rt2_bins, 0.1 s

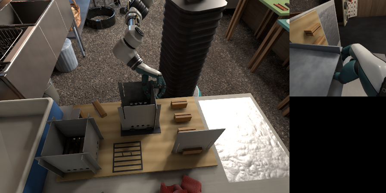R 540 -523 186, 69 -14 -71, 23 97 3, 27, tips 15 25 124, 24 67 125, 6 67 125, -10 40 66, -21 39 60. Base. Camera 928 -712 710, -59 22 -78, 35 94 0

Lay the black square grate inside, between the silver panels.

0 129 129 136 133 132 120 187 128 128 128 128 128 128 128 128 128 128 128 128 128 128 128 128 128 128
